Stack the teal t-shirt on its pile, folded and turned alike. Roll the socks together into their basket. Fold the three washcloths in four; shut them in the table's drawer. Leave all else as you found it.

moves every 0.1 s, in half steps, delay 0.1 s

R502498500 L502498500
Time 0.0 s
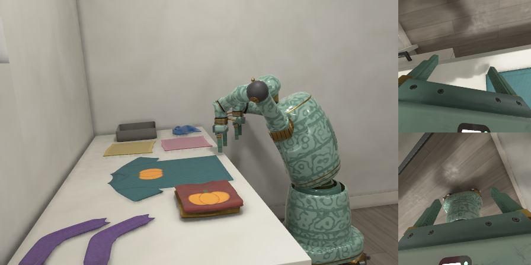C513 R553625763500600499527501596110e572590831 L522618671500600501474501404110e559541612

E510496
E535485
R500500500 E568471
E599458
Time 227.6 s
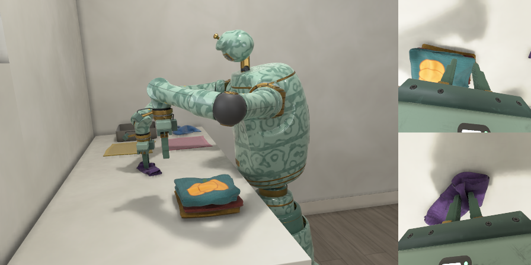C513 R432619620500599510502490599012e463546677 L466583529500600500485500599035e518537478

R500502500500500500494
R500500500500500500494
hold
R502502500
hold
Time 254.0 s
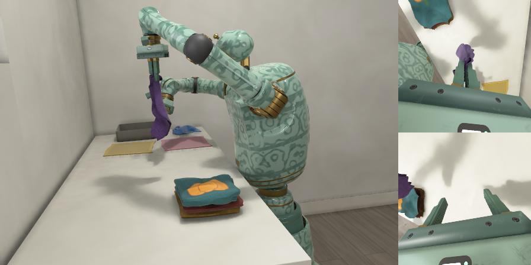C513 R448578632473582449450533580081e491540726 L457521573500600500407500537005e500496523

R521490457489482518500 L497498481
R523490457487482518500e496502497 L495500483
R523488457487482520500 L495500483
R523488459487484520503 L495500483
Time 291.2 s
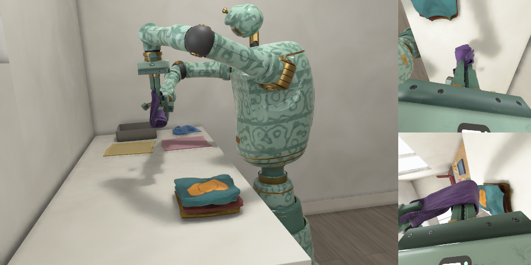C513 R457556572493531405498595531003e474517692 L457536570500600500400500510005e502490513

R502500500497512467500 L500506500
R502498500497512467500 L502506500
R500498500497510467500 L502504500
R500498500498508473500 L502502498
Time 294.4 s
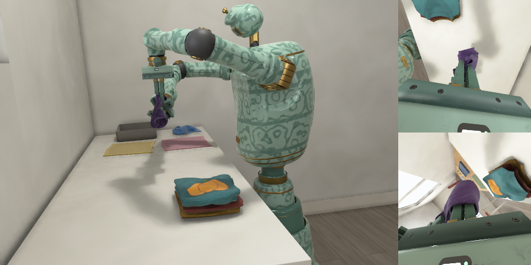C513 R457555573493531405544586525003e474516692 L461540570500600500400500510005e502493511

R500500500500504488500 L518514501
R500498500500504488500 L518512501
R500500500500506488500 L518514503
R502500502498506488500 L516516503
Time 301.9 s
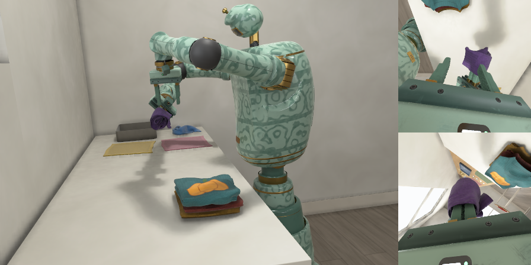C513 R457556573492531405565574519003e474517692 L467544570502599515400501509061e505501501

L457502479519500497504
L463502480514500498500
L474500486510500500500
L485498493
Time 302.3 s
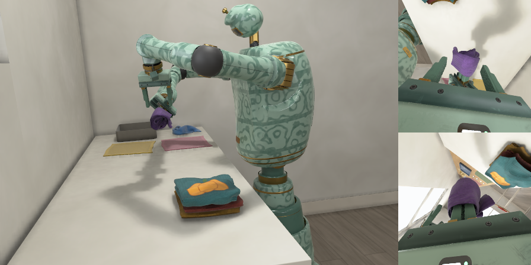C513 R457556573492531405565574519003e474517692 L459544566504596528400501510075e506505499

hold
hold
hold
hold
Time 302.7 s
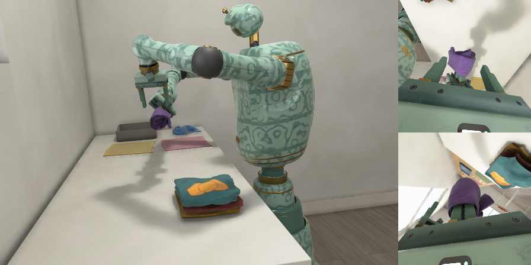C513 R457556573492531405565574519003e474517692 L457544565504595530400501510075e506506499

hold
hold
hold
hold
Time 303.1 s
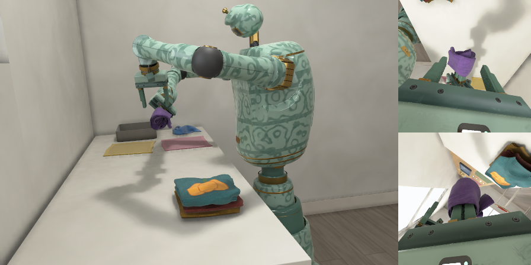C513 R457556573492531405565574519003e474517692 L457544565504595530400501510075e506506499

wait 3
L505508509502500500505
L507518517502500500514
L508528524500500502500
L506536527500500502504
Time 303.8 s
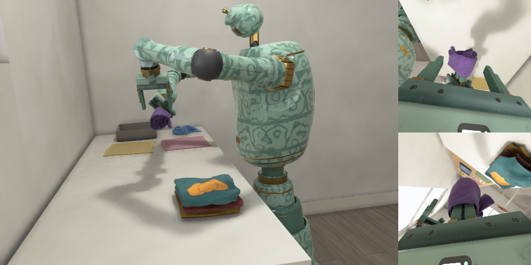C513 R457556573492531405565574519003e474517692 L458547567504595531400501510089e505507499

L506542527
L502544525502500502494
L501546520
L501544516
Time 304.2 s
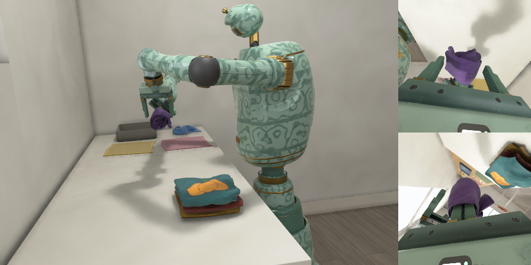C513 R457556573492531405565574519003e474517692 L458556573502595531400499510087e503512500

L500536512
L501526508
L502512502
L502504500500500500497
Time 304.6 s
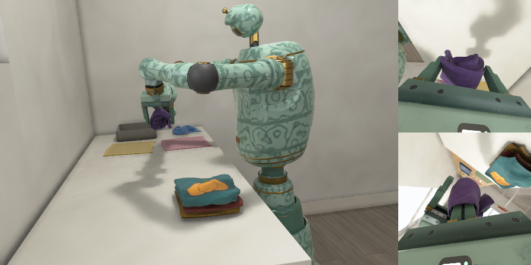C513 R457556573492531405565574519003e474517692 L458563575502595531400499510087e502517501

hold
hold
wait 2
L500498500500500500497
hold
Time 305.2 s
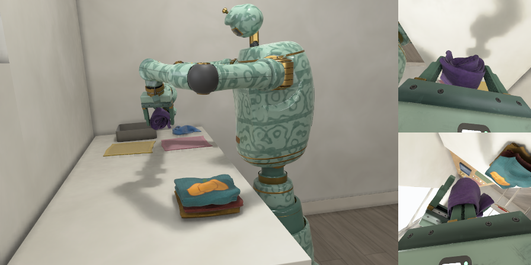C513 R457556573492531405565574519003e474517692 L458563575502595531400499510084e502517501

L500498500500500500497
hold
L502498500500500500497
hold
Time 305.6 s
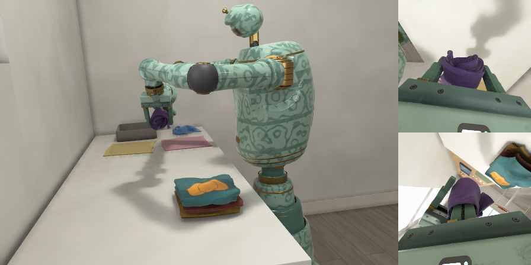C513 R457556573492531405565574519003e474517692 L458563575502595531400499510078e502517501

L500500500500500500497
L500500500
L500500500500500500497
hold
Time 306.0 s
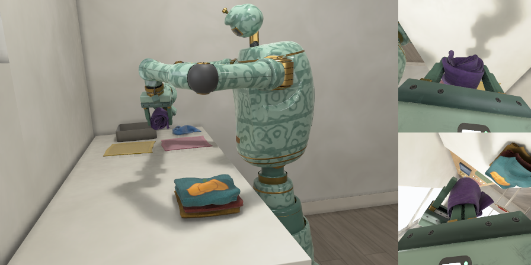C513 R457556573492531405565574519003e474517692 L458563575503595531400500510072e502517502

L502498500500500500497
hold
hold
hold
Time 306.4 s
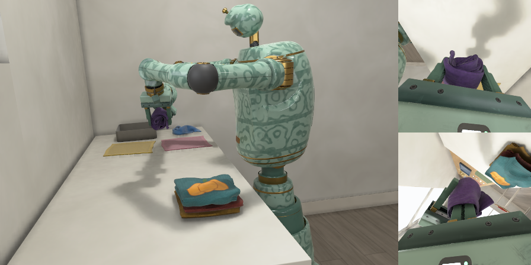C513 R457556573492531405565574519003e474517692 L458563575503595531400500510066e502517502

L500500500500500500497
L500500500500500500509
L500500500500500500497
hold
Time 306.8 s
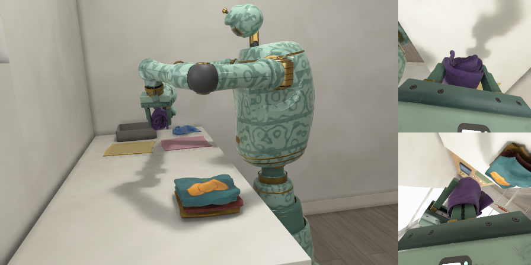C513 R457556573492531405565574519003e474517692 L458563575503595531400500510063e502517502

L502498500500500500497
hold
L502498500500500500497
hold
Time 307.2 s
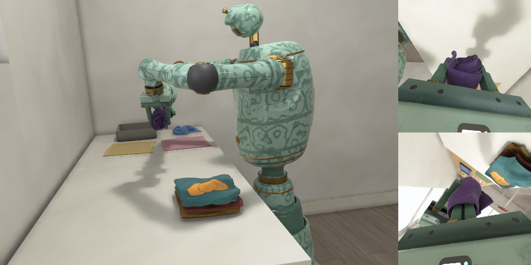C513 R457556573493531405565574519003e474517692 L458563575503595531400500510054e502517502

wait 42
L500498500500500502497
L500498500500500502496
hold
L502500500500500500497
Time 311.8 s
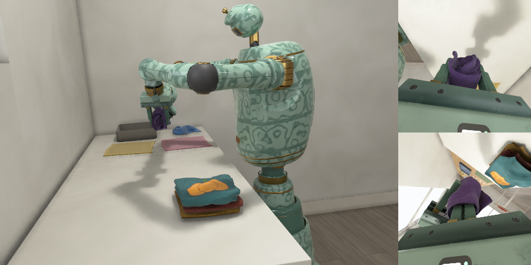C513 R457556573493531405565574519003e474517692 L458563575502595531400499509051e502517502

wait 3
L502498500
hold
L500498500
hold
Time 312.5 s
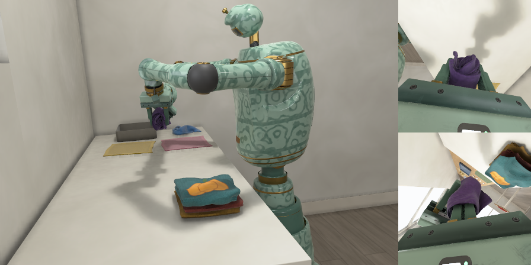C513 R457556573493531405565574519003e474517692 L457563575502595531400499509049e502517502

hold
hold
hold
hold
hold
hold
hold
L500498500
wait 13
R500500500500500500510 L500500500498500500500
R500500500500500500504
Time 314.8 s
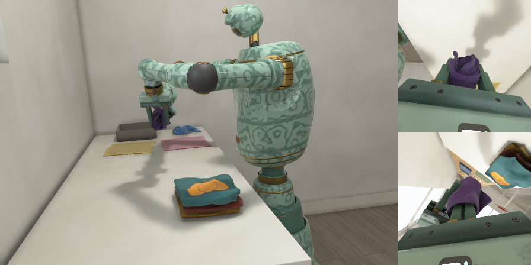C513 R457556573493531405565574519003e474517692 L457563575502595531400499509048e502517502

hold
R502498500
R502498500500500500504 L500500500500500498500
L500500502500500498497
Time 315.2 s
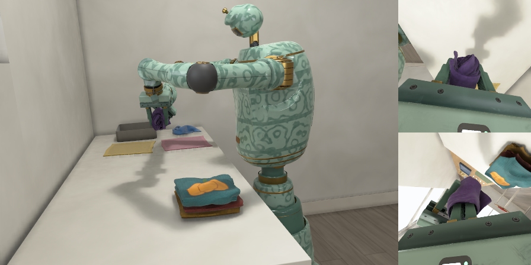C513 R457556573493531405565574519005e474517692 L457563575502595530400499509048e502517502

L500500502500500500509
R502498502 L500498500500500502497
R504496503 L500498500
L498500500500500500500
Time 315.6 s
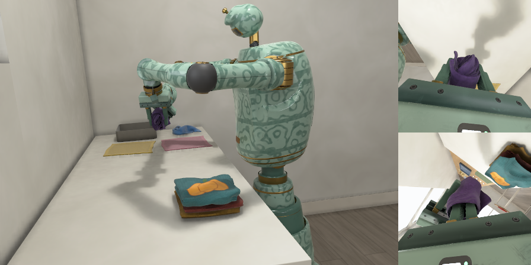C513 R457556573493531405565574519006e474517692 L457563575503595530400500510046e501517503

R503498505
R503496507
R503496507 L498500498500500502496
R505496507 L500500498500500502509
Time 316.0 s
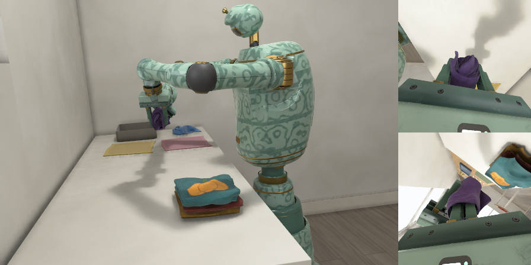C513 R457556573492531405565574519006e474516693 L457563575503595531400500510046e501517503

R505496509 L499502496500498500497
R504496511
R504496511 L498500498
R504496511
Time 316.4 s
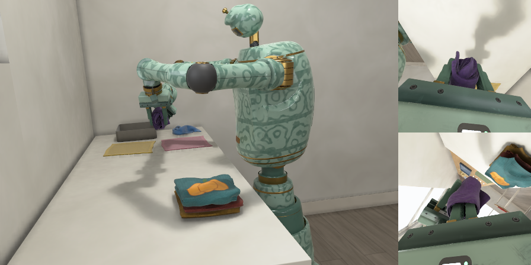C513 R457555574492531405565574519006e475516694 L457563575504595531400501510044e501517503

R504496511
R504496513 L499500496500500502500
R504494513
R503496509e502480502 L500500500500500502497
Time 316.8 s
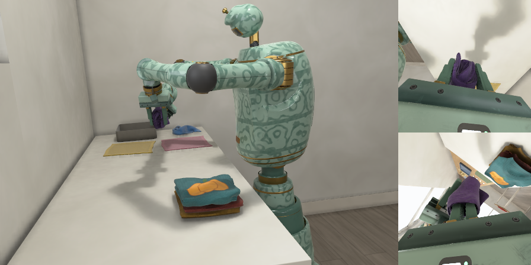C513 R457555577492531405565574518007e475515696 L456563575503595531400500510042e501517503

R501498506 L502500500500500500496
hold
L500498500500500500497
hold
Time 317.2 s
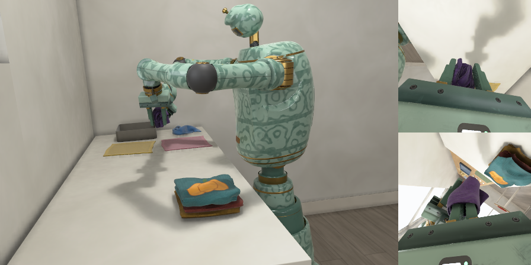C513 R457554578492530405565574518007e476512696 L456563575503595531400500510038e501517502

L502498500500500500497
L502500500
L502500500500500500497
hold
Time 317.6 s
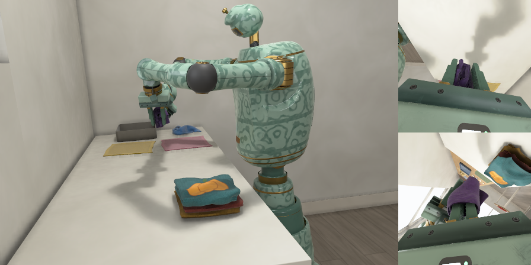C513 R457554578492530405565574518007e476512696 L456563575503595531400500510033e501517503

R502498500 L502498500500500500497
hold
L500498500500500500497
hold
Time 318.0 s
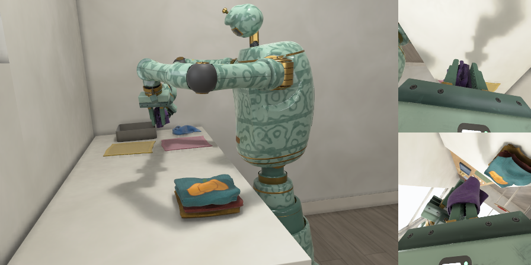C513 R457554578492531405565574519007e476512696 L456563575503595531400500510027e501517503

L502500500500500500497
L502500500
L502500500500500500497
hold
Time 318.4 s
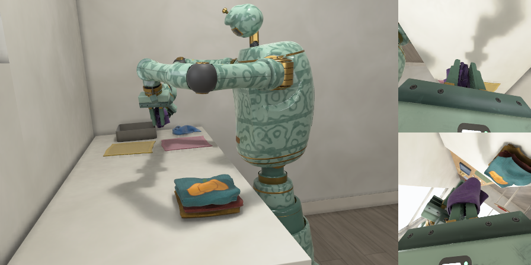C513 R457554578492530405565574518007e476512696 L456563575503595531400500510022e501517503

L500498500500500500497
hold
L502498500500500502497
hold
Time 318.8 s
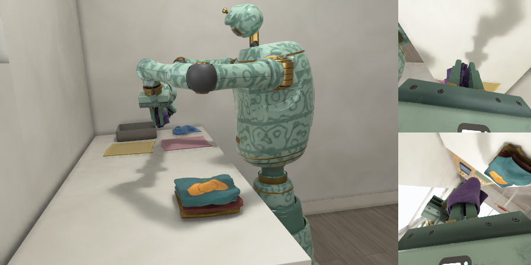C513 R457554578492530405565574518007e476512696 L456563575503595531400500510016e501517503

L502498500500500500500
L500500502500500500497
L500500502500500500497
L502498502500500500497
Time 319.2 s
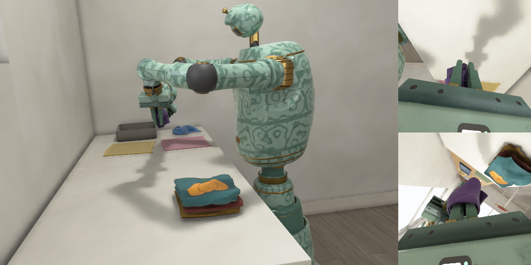C513 R457554578492530405565574518007e476512696 L456563575503595531400500510012e501517502

hold
L502498502
L501498504500500500497
hold
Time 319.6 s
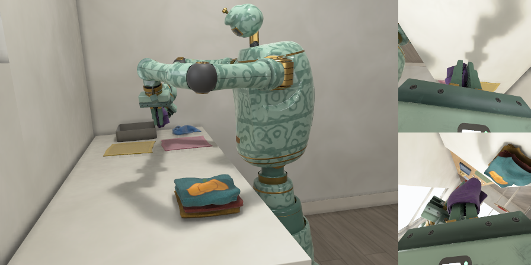C513 R457554578492530405565574518007e476512696 L456563575503595531400500510010e501517503

L501498504
hold
L501496504
hold
L501496504
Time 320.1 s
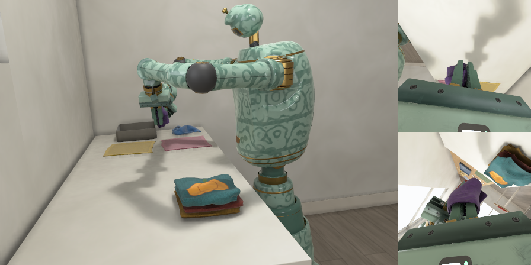C513 R457554578492531405565574518007e476512697 L456563576503595530400500510009e501517503

hold
L501498504
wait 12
R502500498
R502498502
R504498503
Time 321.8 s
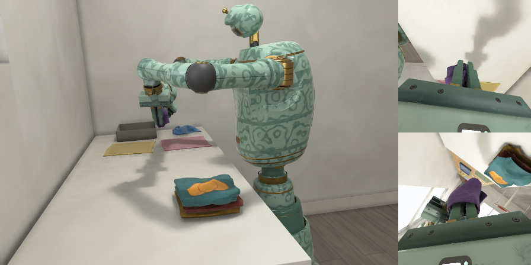C513 R457554579492531405565574518007e476512697 L456563576503595530400500510009e501517503

R503498505
R501496504
R501496506
R503498507
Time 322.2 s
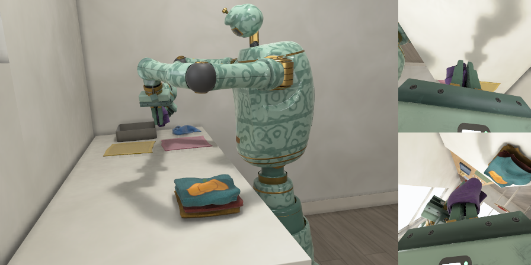C513 R458553580492530405565574518007e477511698 L456563577503595531400500510009e501517503

R503498507
R501496508
R501496508
R503496507
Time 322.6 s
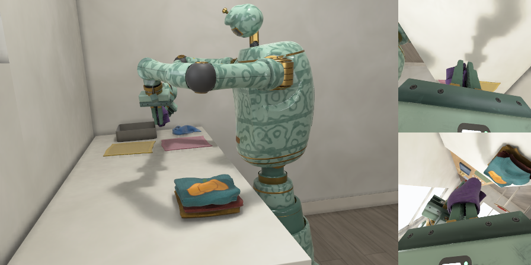C513 R458553581492531405565574519007e477510698 L456563577503595531400500510009e501517504

R503496507
R501496506
hold
R501498504
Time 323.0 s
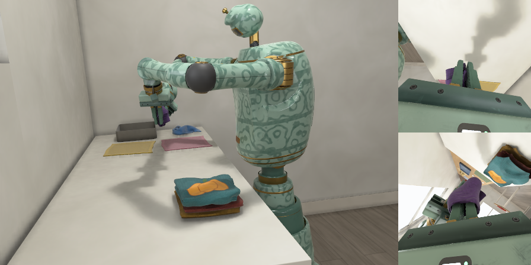C513 R458553582493531405565574519007e477509699 L456563577503595531400500510009e501517504

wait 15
R501498504501498506500
R501498504502494514500
R502496502502492523500
R502496502502490527500
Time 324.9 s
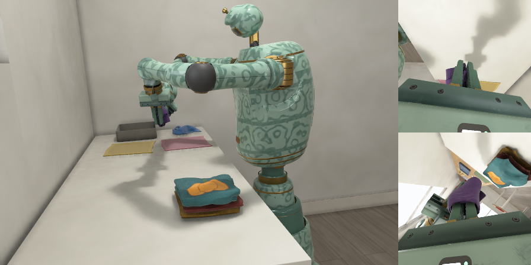C513 R458553582493531405561576520007e478508699 L456563577503595531400500510009e501517504

R501498504501490529500
R501496504501490531500
R501496504501490531500
R501496504503490531500
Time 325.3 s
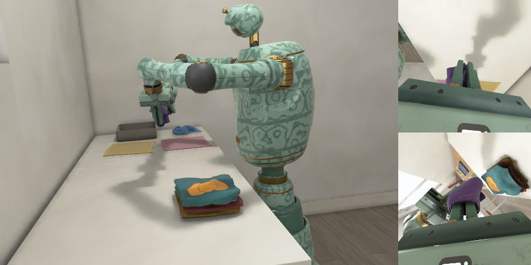C513 R458553582493531405543587525007e478509699 L456563577503595531400500510009e501517504

R501498504503490531500
R501498504501490531500
R501498504501488531500
R502496502501488531500
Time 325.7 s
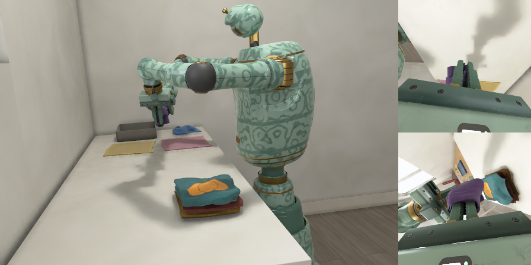C513 R458553582493531405521593529007e478509700 L456563577502595531400499510009e501517504

R500496502501490531500
R502496502501490531500 L502500498
R502496502501490531500
R502496502501490531500
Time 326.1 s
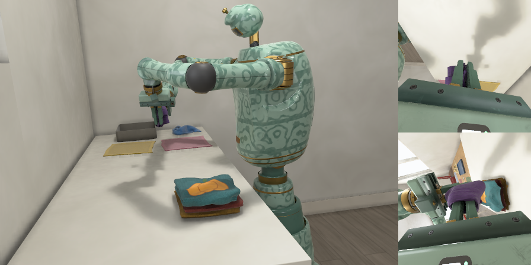C513 R458553583493531405498595531008e478510700 L456563577503595531400500510009e501517503

R502498502501490531500
R500498502501490529500
R500498502502492523500
R502498500501494516500
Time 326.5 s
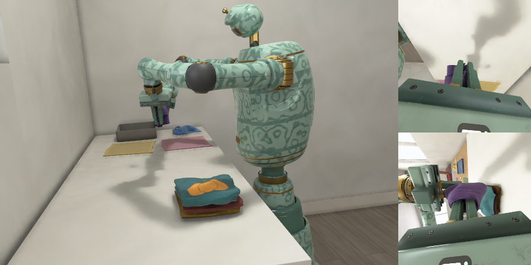C513 R458552583493531405475592532008e478511701 L457563577503595531400500510009e501517503

hold
hold
R502498502
hold
R502498500500500502497
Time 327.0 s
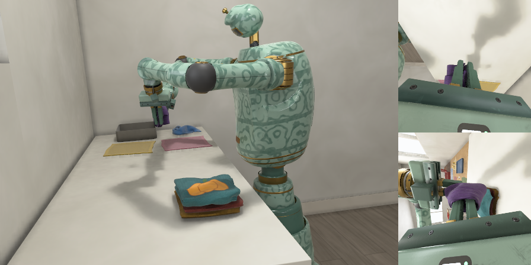C513 R458552583493531405468589532008e478511701 L457563577503595531400500510009e501517503

hold
hold
R500498500
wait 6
L502500498500500500515
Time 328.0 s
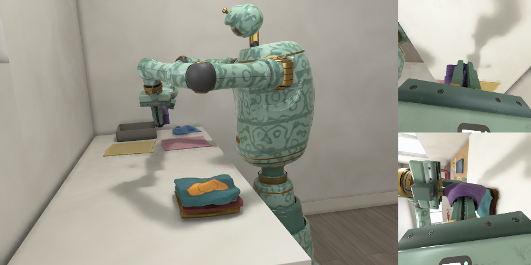C513 R458552583493531405467589532004e478511701 L457563577503595531400500510009e501517503

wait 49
L502500500500500500515
hold
hold
hold
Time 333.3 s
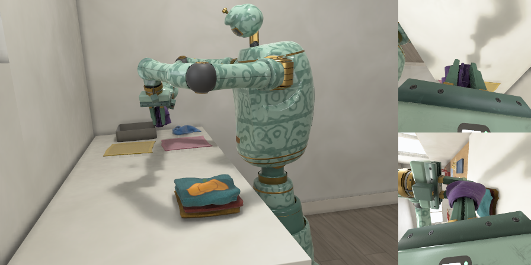C513 R458552583492531405467589532004e478511701 L457563576503595531400500510024e501517503

hold
hold
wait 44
L502500500500500502515
hold
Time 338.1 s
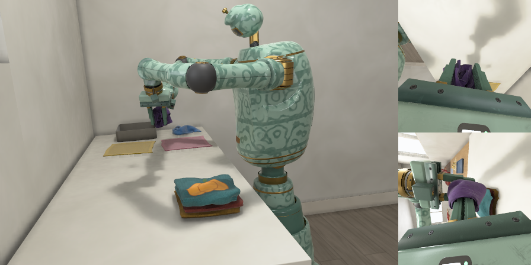C513 R458552583492531405467589532004e478511701 L457563576503595531400500510039e501517503

L502498500500500500500
hold
hold
hold
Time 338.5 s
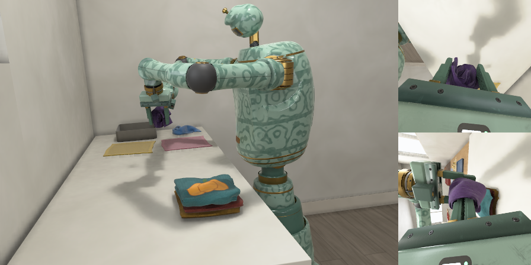C513 R458552583492531405467589532004e478511701 L457563576502595531400499510054e501517503

hold
hold
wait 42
L502500500500500500515
hold
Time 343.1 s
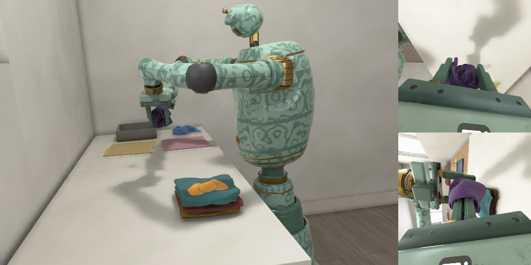C513 R458552583492531405467589532004e478511701 L457563576502595531400499510054e501517503

L504498503500500500516
L507496509
L507492517500500500506
L504492523
